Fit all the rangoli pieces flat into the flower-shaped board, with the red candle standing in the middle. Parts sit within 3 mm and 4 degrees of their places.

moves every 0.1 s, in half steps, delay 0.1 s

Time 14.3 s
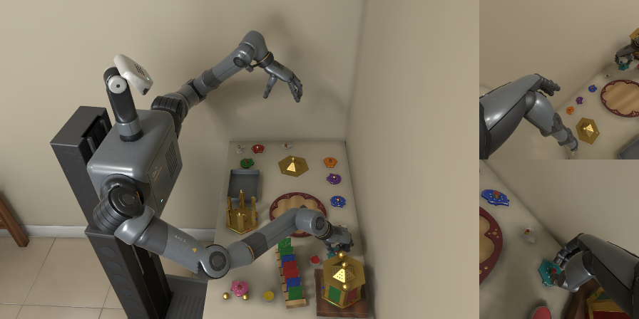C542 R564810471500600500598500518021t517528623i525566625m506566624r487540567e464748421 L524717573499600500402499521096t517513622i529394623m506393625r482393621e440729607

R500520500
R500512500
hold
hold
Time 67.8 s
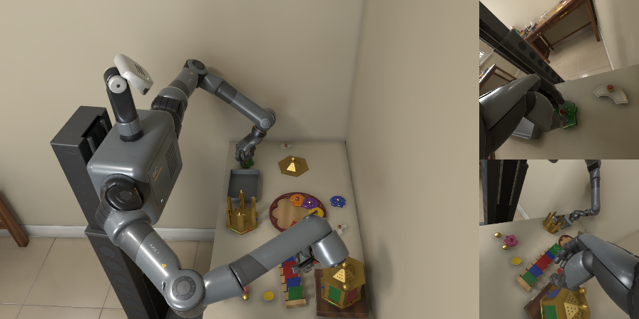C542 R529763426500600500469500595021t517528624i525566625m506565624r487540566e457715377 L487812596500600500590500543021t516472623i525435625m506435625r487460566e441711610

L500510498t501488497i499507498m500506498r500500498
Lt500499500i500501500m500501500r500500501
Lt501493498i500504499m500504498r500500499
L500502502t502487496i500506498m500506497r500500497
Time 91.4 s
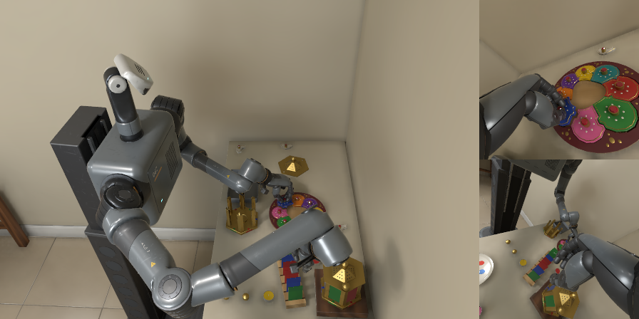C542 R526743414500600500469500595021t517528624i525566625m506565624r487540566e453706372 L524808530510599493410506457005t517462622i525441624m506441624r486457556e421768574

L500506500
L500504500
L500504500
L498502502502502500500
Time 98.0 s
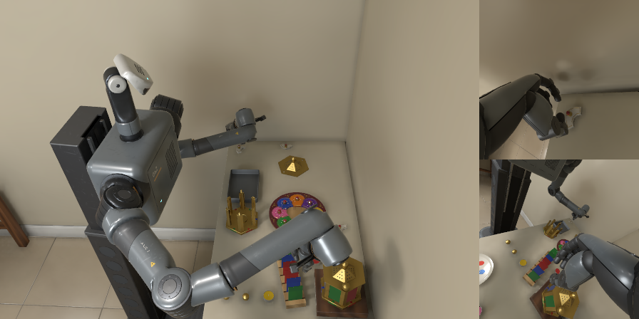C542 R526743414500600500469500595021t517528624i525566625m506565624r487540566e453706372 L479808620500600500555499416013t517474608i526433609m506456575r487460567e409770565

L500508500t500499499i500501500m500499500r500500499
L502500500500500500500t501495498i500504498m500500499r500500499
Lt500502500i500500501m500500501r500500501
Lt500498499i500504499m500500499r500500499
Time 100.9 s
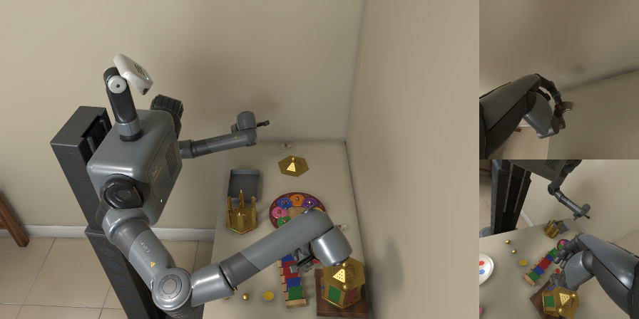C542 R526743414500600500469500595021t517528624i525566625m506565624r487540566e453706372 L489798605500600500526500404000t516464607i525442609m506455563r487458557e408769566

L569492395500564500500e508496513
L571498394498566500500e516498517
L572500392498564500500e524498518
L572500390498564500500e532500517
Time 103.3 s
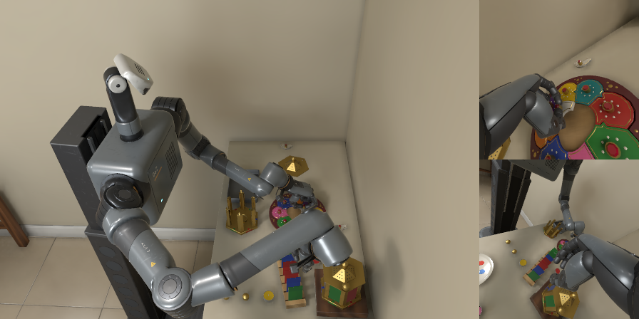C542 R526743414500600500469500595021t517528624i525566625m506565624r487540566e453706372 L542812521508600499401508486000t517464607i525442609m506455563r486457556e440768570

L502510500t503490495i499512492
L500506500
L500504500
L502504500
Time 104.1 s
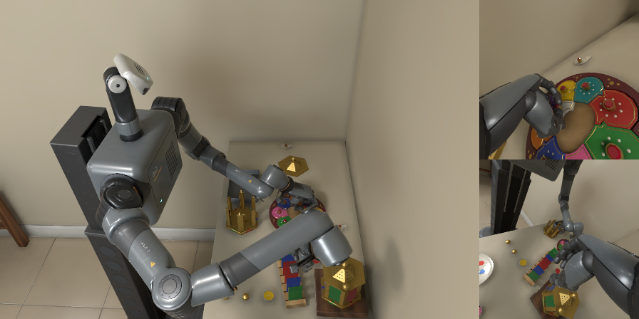C542 R526743414500600500469500595021t517528624i525566625m506565624r487540566e453706372 L543814521508600499401507486000t517464607i525442609m506455563r486457556e440768570

L500500500
L502502500500502500500
hold
L500502500t502492497i499509494
Lt501497499i500503498
Lt500501500i500499500
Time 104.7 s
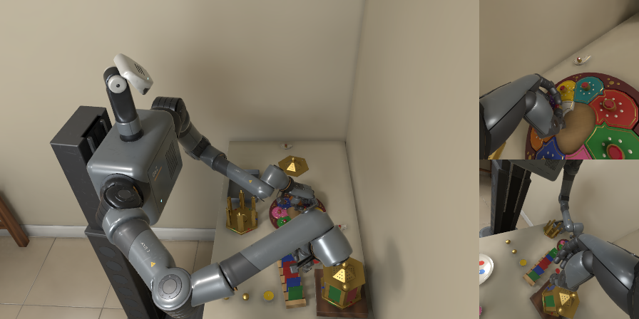C542 R526743414500600500469500595021t517528624i525566625m506565624r487540566e453706372 L544814521508600499401507487000t517464607i525442609m506455563r486457556e440768570

Lt500502500
L500500500t500502500i500498500
hold
hold
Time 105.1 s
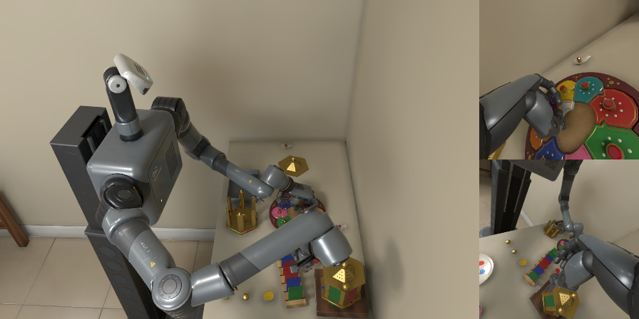C542 R526743414500600500469500595021t517528624i525566625m506565624r487540566e453706372 L543814521508600499401507487003t517467607i525440609m506455563r486457556e440768570

L500496500
L500492500t500502500i500498500
L500484500t500505500i500496500m500501504r500502504
L500476500m500502507r500503506
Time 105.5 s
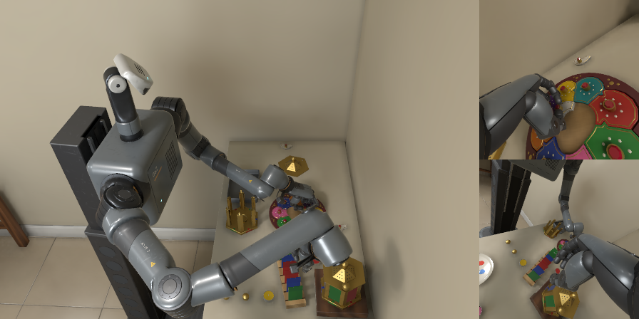C542 R526743414500600500469500595021t517528624i525566625m506565624r487540566e453706372 L543812521508600499401507487006t517469607i525438609m506455564r486458557e440768570

L502458498500500502500m500501508r500502508
L509444493499496504500m500500506
L535448473501476504500t500501501m500499505r500500504
L566460452501456506500e591506413
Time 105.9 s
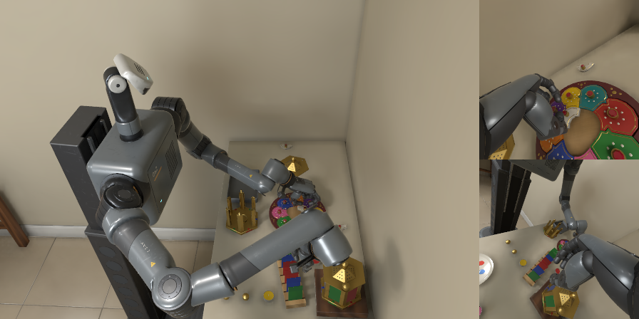C542 R526743414500600500469500595021t517528624i525566625m506565624r487540566e453706372 L545804520506600499402506483009t517471607i526436609m506456572r487460564e446769566

L585478434499442506500m500500502r500500502e611494384
L592496427499436506500e614476370
L588516429499438506500e610454380
L576528439499446504500e602436405
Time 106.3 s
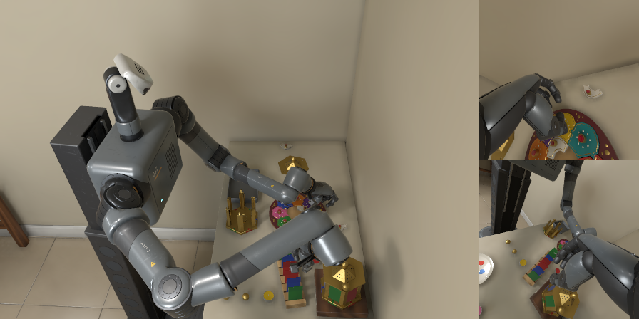C542 R527743413500600500469500595021t517528624i525566625m506565624r487540566e453706372 L565801504500600500421500439010t517472608i526436609m506456575r487460567e470764541

L548536463500464500500e568446440
L525540484500482500500e532468466
L507528495
hold
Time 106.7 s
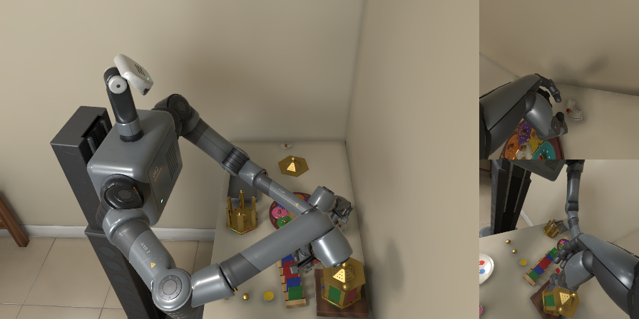C542 R526743413500600500469500595021t517528624i525566625m506565624r487540566e453706372 L572808499499600500433500426010t517472608i526436609m506456575r487460567e480755531

L500502502500500498500
hold
hold
L502516500
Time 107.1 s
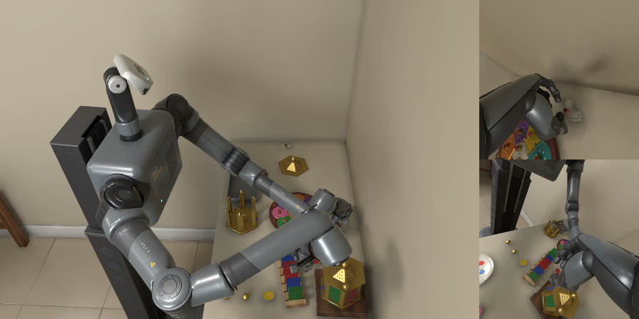C542 R526743414500600500469500595021t517528624i525566625m506565624r487540566e453706372 L572808499500600500433500426010t517472608i526436609m506456575r487460567e480756531

L502530500
L502532500
L500526500t500498500i500502500
L498518500t500497499i500503499r500500499
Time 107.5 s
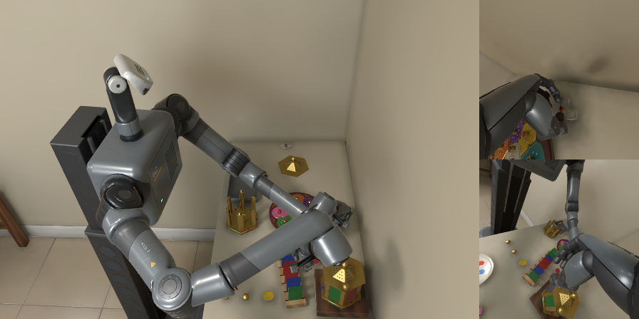C542 R526743414500600500469500595021t517528624i525566625m506565624r487540566e453706372 L573815499500600501433501426009t517472608i525436609m506456575r487460567e480755530

L498512500t500498500i500501500r500501500
L500506500t500497499i500503499m500500499r500500499
Lt500500501i500499500m500500501r500500501
Lt500500499i500501500m500500499r500499500
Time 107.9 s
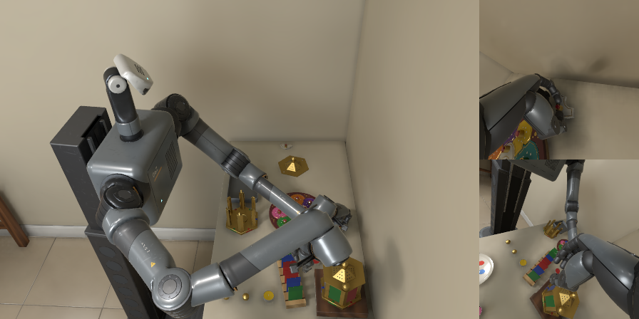C542 R526743414500600500469500595021t517528624i525566625m506565624r487540566e453706372 L573816499500600500433501426005t517469607i525439608m506456574r487460566e480755529

Lt501497499i500504499m500500498r500500498
Lt501493497i499509496m500500497r500500497
Lt501489496i499510495m500500497r500500497
Li499508496m500500497r500500497
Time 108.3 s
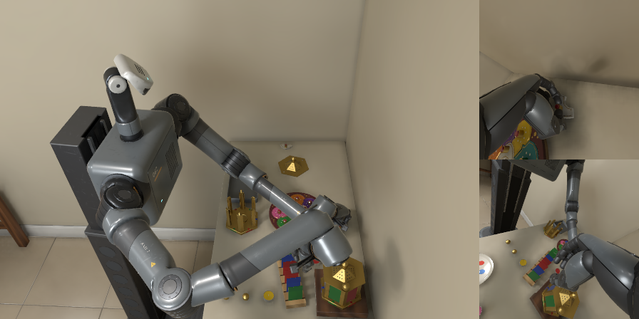C542 R526743414500600500469500595021t517528624i525566625m506565624r487540566e453706372 L573816499500600500433501426000t517466606i525443607m506456571r487460563e480755529

Lt501491497i499509496m500500497r500500497
Lt502491497m500500497r500500497
Lt502490496i499510495m500500497r500500497
L500496500m500500497
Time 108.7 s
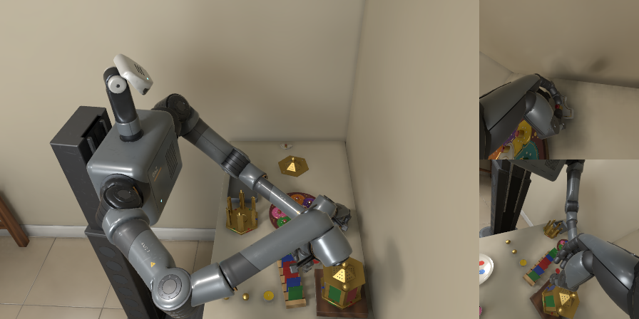C542 R526743414500600500469500595021t517528624i525566625m506565624r487540566e453706372 L573816499500600500433501426000t517465606i525443608m506456568r487460560e480755529

L498476502i499511495m500500497r500499497
L491452505500498500500
L465442519t502489496i499511494m500499498e482520550
L434446536500496500500t502489495m500499498r500499499e463534571
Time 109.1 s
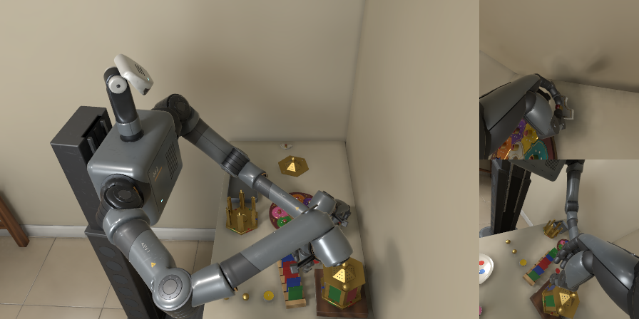C542 R527743413500600500469500595021t517528624i525566625m506565624r487540566e453706372 L570808501501600500433501425000t517465607i525443609m506456565r487459557e478758535

L409466549500494502500
L401482553500492502500
L396494555502492500500
L394500554502492500500
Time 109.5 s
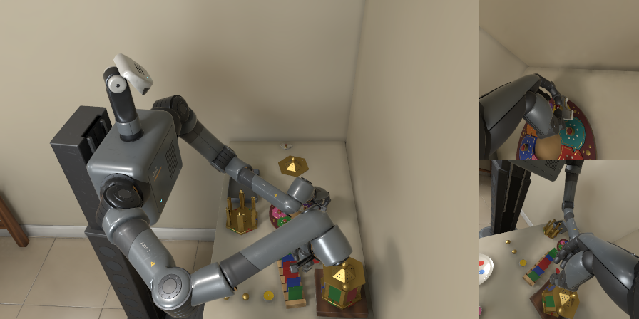C542 R526743414500600500469500595021t517528624i525566625m506565624r487540566e453706372 L546803513501600500438501422000t516465607i525443609m506455563r487458557e463767549

L399508553502494502500e418524558
L409514549500494502500e425514553
L436528533
L465538517
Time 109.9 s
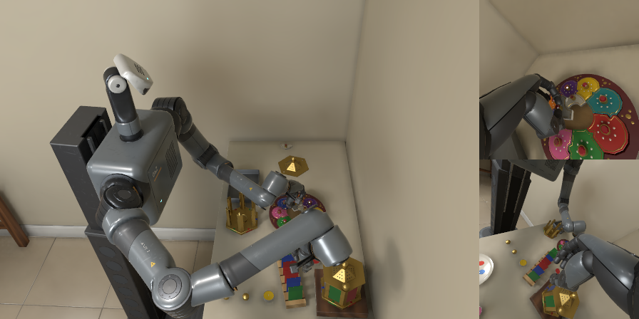C542 R526742414500600500469500595021t517528624i525566625m506565624r487540566e453706372 L530806521501600499440500420000t516465607i525443609m506455563r487458557e446771560

L487528506502498502500
hold
hold
L500500500
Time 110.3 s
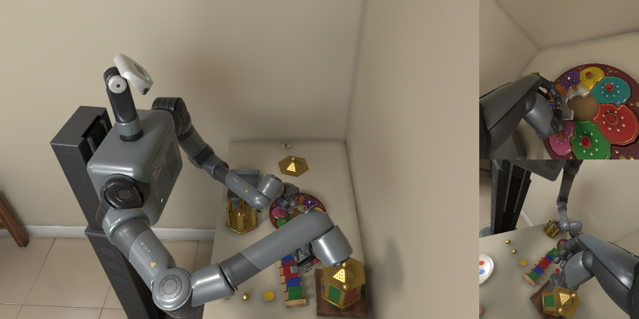C542 R527743413500600500469500595021t517528624i525566625m506565624r487540566e453706372 L529809522500600500441500419000t516465607i525443609m506455563r487458557e445771560

L500500500500498498500
L498504500505492493500
L498508498510486489500
L500512498507488491500
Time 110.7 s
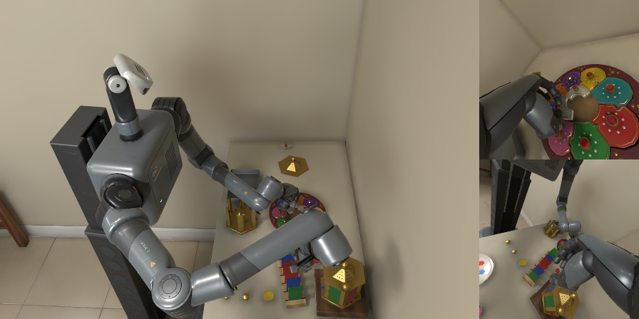C542 R526743414500600500469500595021t517528624i525566625m506565624r487540566e453706372 L529810522504600504446505416000t516465607i525443609m506455563r487458557e444772559

L500512500
hold
Lt504489495i499512492r500499500
L500500500
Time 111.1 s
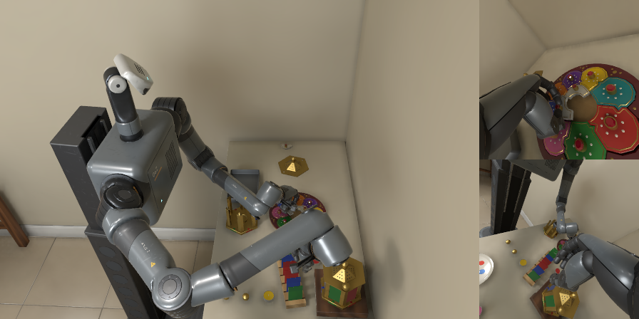C542 R526743414500600500469500595021t517528624i525566625m506565624r487540566e453706372 L529812522506600505448507415000t517465607i525443609m506455563r486457556e444772558

hold
hold
L500500500
L500502502
L500504502
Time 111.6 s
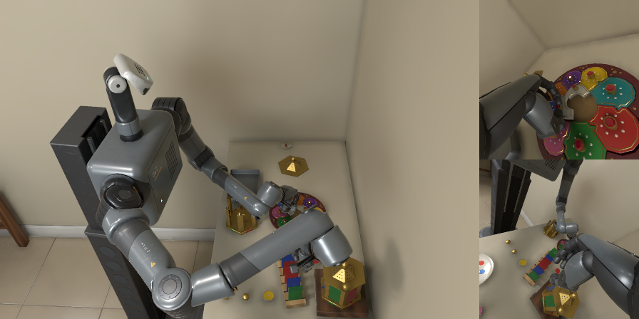C542 R526743414500600500469500595021t517528624i525566625m506565624r487540566e453706372 L529812522506600505448507415000t517465607i525443609m506455563r486457557e444772558

L500504502
L500504500
L500506500
L500504500500502500500
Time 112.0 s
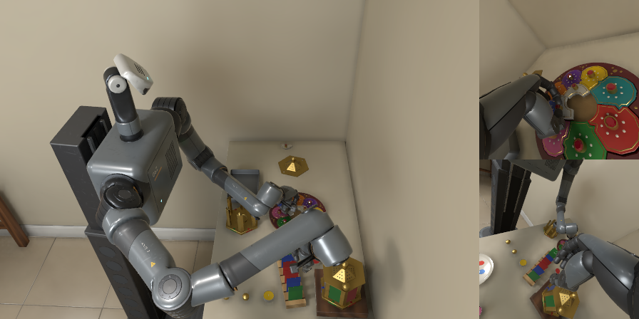C542 R526743414500600500469500595021t517528624i525566625m506565624r487540566e453706372 L529813522506600505448507415000t517465607i525443609m506455563r486457557e444772558

L498502502500504500500
hold
hold
L500500500
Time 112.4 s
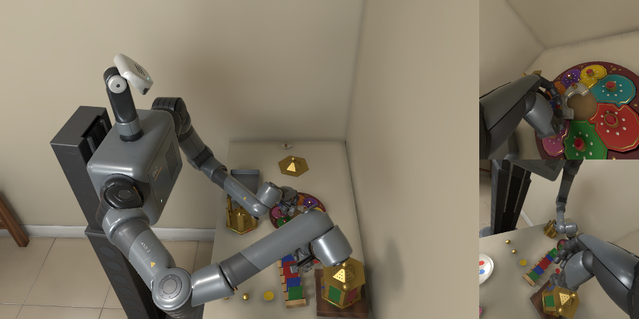C542 R526743414500600500469500595021t517528624i525566625m506565624r487540566e453706372 L529813522506600505446507416000t517465607i525443609m506455563r486457557e444772559

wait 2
Rt500496501i501505502m500497498
Rt499484502i501518503m500485486
Rt500470501i503530501m500478468
Rt500468498i503531497m500483462
Rt500475496i502521496m500495471
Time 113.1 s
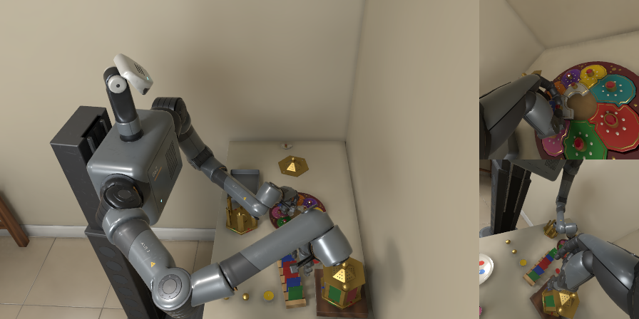C542 R526743414500600500469500595053t517500625i528596626m506543592r487540566e453706372 L529813522506600505446507416000t517465607i525443609m506455563r486457557e444772558

Rm500500485
Rt500494498m500500494
Rm500501496
Rm500501497
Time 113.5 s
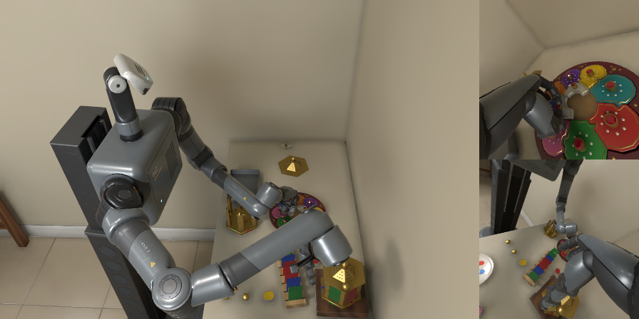C542 R526743414500600500469500595070t516487622i529606624m506543577r487540566e453706372 L529813522506600505446507416000t517465607i525443609m506455563r486457557e444772558

L500500500500502500500
L500500500500506500500
L500502502500508500500
hold
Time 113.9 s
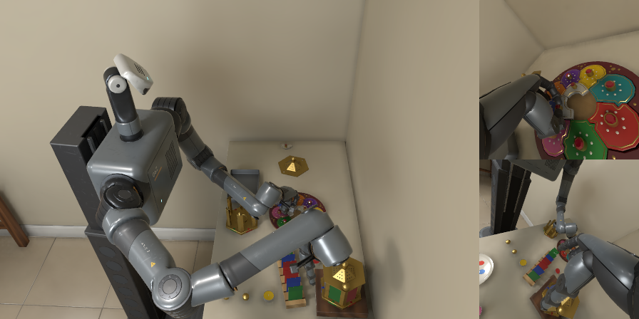C542 R526743414500600500469500595071t517487622i529606624m506544575r487540566e453706372 L529814522506600505444508418000t517465607i525443609m506455563r486457557e443772560

L500502500t502492497i499509494
L500502500t501498499i500503498
Lt500501500i500499500
Lt500502500i500498500
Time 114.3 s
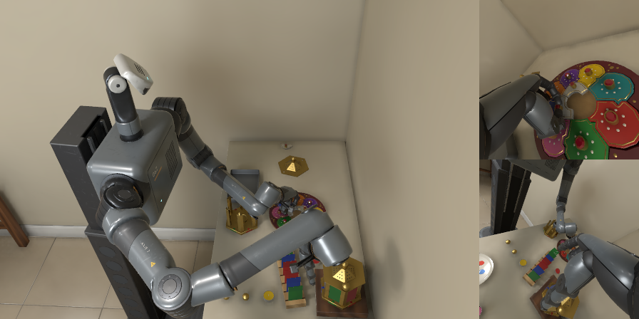C542 R526743414500600500469500595071t517487622i529606624m506544575r487540566e453706372 L529814522506600505443507418001t517466607i525443609m506455563r486457557e443772560

Lt500502500i500498500
hold
hold
L500496500
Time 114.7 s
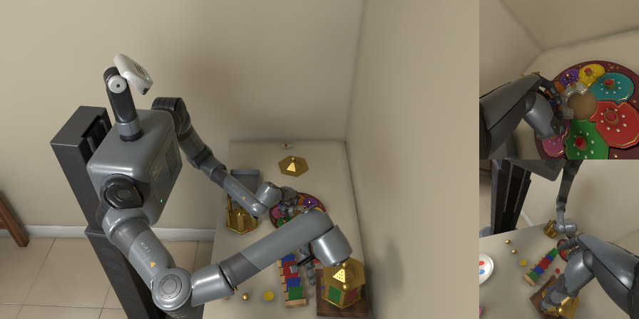C542 R526743414500600500469500595071t517487622i529606624m506544575r487540566e453706372 L529814523506600505443507418004t517468607i525441609m506455563r486457557e443772560

L500490500t500503500i500497500
L500482500t500504500i500495500m500501505r500502504
R502500498500504500500t500510502i499497501 L500474500m500502507r500501505
R507500495500516500500t500515502i499491502 L500460500498500502500m500501507r500501505e511496506
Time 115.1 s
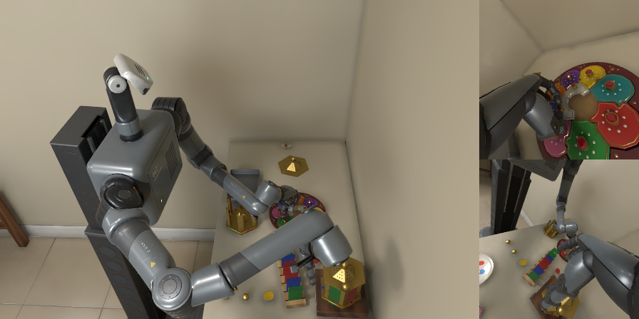C542 R527743413500600500470500595069t517489622i529605624m506544575r487540566e453706372 L529810523506600505443507418008t517471607i525436609m506456568r487458560e443772560

R514500490500532500500t500516497i499489501 L500442500497502504500m500500506r500501505
R518502487500546500500t501512493i499488500 L496418499497508504500m500499504r500501505
R523504483500556500500t500511487i499490495 L492404501497518504500m500499503
R525510482500562498500t500512487i499489489 L481410505497538504500
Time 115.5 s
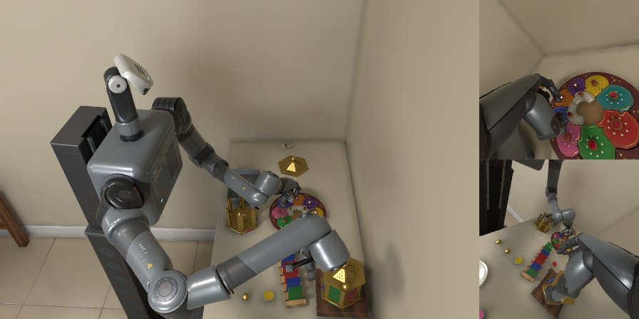C542 R530743411499600500496500600044t517507618i528591625m506544575r487540566e449706369 L528797523504600502439505421009t517472607i526436609m506456573r487459565e446770562

R527520482500566498500t500511491i499488485e463496478 L472426508499554504500m500500501e486476565
R525534484500564498500t500510496i499490489 L469452507499560506500e474472573
R523548485500556498500t500510499i499490495 L470476508499556506500e465472565
R516558490500536500500t500504500i499490499 L475490506499546504500e465476553
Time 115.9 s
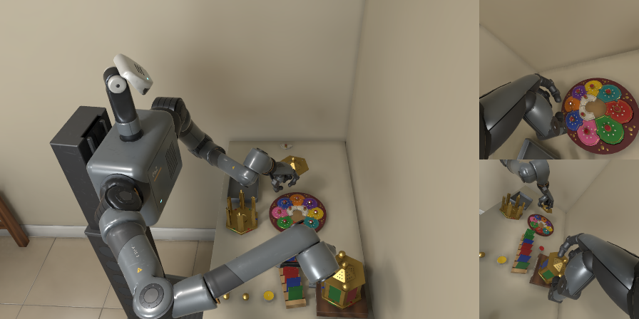C542 R536750407500600500546500589020t517523608i526574609m506544575r487540566e441707365 L521783524501600500411501454010t517472607i526436609m506456575r487459566e441765576

R509554493500518500500i499495500 L481496503500534502500e471480540
R502532498500508498500i499495500 L492500501500518500500
R500510500i500496500
Rt500502500
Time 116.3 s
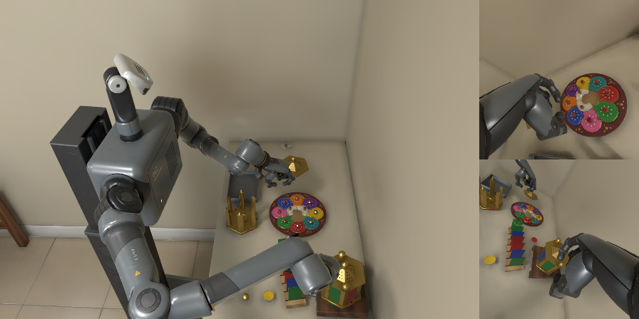C542 R537758406500600500554500584015t517524608i526567609m506544575r487540566e440709365 L519783525500600501405501469010t517472607i526436609m506456575r487459566e437762582

R500500500t500504500
Rt501503499i500496498
Rt500501500i500500499 B500500504
Rt500502499i500498499 B500500512
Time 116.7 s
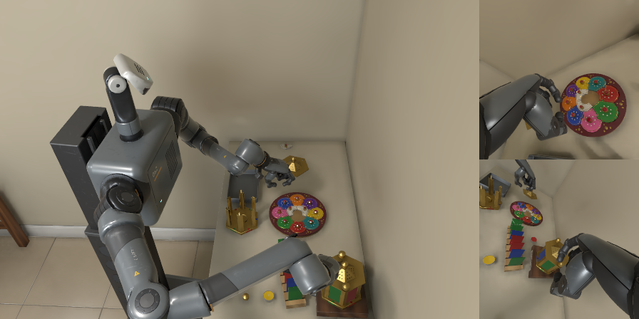C542 R537758406500600500554500584010t518527607i525563608m506544575r487540566e440709365 L519783525500600501405500469010t517472607i526436609m506456575r487459566e437762582

Rt500501500i500502501 B500500521
L499500504 B500500530
R501500504 B500500537
B500500544
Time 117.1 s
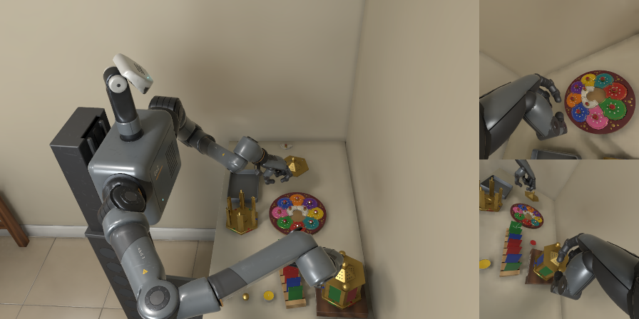C542 R544758418500600500547500588009t518529607i526564609m506544575r487540566e450709369 L515783535500600501408500461010t517472607i526436609m506456575r487459566e429762584

B500500549
B500500555
R500498502 B499500561
L500500502 B499500567
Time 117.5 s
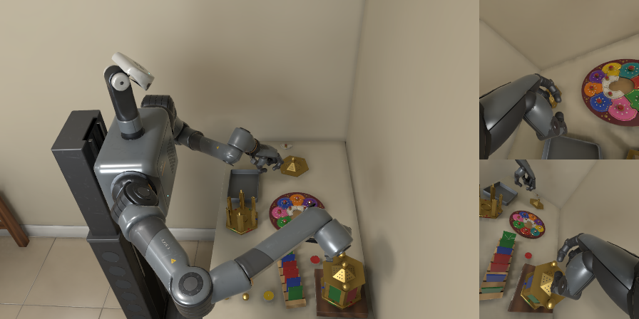C542 R552758439500600500534500594009t518529607i526564609m506544575r487540566e469709379 L508783550500600501414500449010t517472607i526436609m506456575r487459566e413762588

R499498504500498500500 L498500502498498500500 B499500572
L498500502 B500500576
L500500502500500500500 B499500579
B499500581
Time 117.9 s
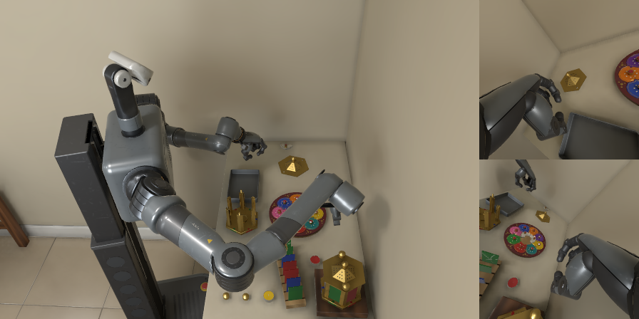C542 R559757474500600500512500599009t518529607i526564609m506544575r487540566e492709397 L492783573500600500428500431010t517472607i526436609m506456575r487459566e390762588

B499500583
R498500500 B499500585
B499500585
B500500585
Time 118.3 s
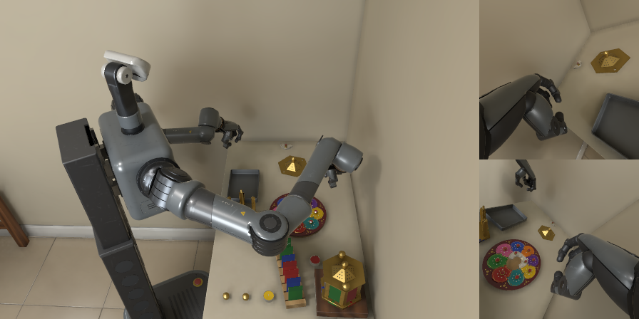C542 R558758514500600500487500599009t518529607i526564609m506544575r487540566e512709423 L468783593500600500447500415010t517472607i526436609m506456575r487459566e365762583

B500500583
B499500581
B499501577
L498498498 B499501573
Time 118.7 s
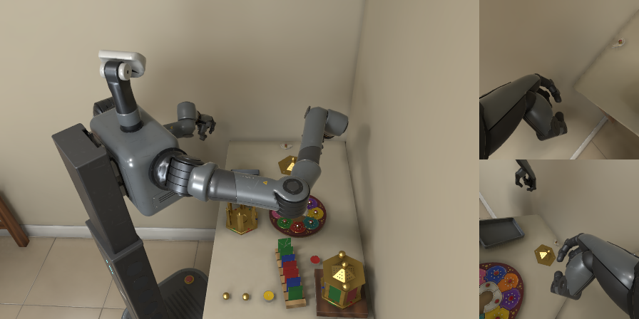C542 R547758552500600500463500593009t518529607i526565609m506544575r487540566e524709453 L441783607500600500469500405010t517472607i526436609m506456575r487459566e344762572

B499501569
B499501564
B499501559
B499501554
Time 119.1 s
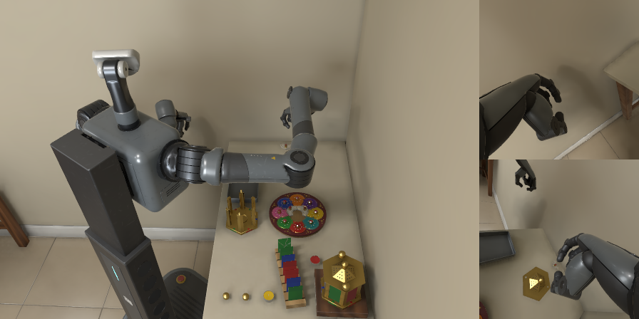C542 R529758584500600500443500582009t518529607i526565609m506544575r487540566e529709478 L413783613500600500491500400010t517472607i526436609m506456575r487459566e328762560

R500498498 B500501546
L502500498 B500501539
R502500498 B499501531
B499501524
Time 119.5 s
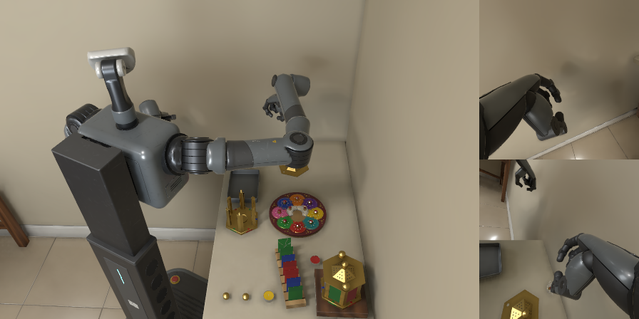C542 R517758598500600500434500575009t518529607i526565609m506544575r487540566e529709494 L399783614500600500503500400010t517472607i526436609m506456575r487459566e320762550

R503500496 B499501517
R503500496500502500500 L502498500 B500501509
hold
L502500500
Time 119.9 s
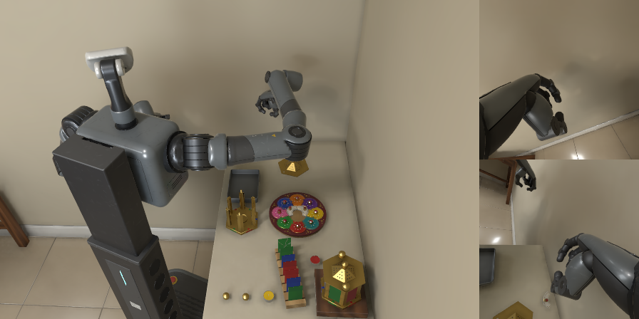C542 R513758602500600500432500573009t518529607i526565609m506544575r487540566e529709498 L393782614500600500507500400010t517472607i526436609m506456575r487459566e319762548

hold
hold
R498498500
hold
